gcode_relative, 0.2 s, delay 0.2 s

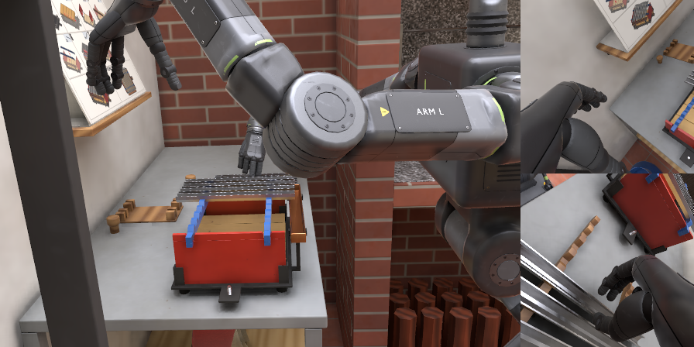R 450 -544 869, 20 -5 -98, 0 100 -6, 24, tips 15 28 124, 24 66 126, 6 66 126, -10 41 66, -21 40 59. L 561 156 1268, -11 -16 -98, -90 43 3, 96, tips 15 12 123, 21 -106 124, 4 -106 125, -13 -107 122, -28 -104 102. Base. Camera 351 899 1364, 5 -95 -31, -100 -4 -5

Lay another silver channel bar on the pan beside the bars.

T1 G91 G1 X-0.1 Y0.5 Z0.5
